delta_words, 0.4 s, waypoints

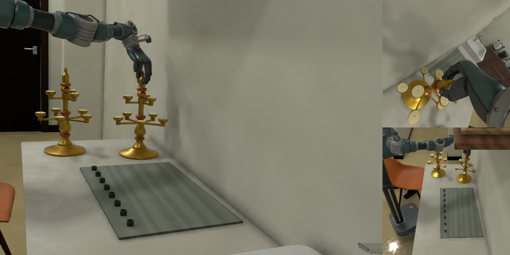R -193 173 1716, 0 100 1, 68 1 -73, 22, tips 15 27 125, 23 64 126, 6 63 125, -10 43 56, -22 42 51. Base. Camera 495, 1 20 98, 100 -7 0

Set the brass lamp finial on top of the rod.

R up 1 ccw 22 open 5t500498500i500502500m500503500r500500500l500500500 B500500500
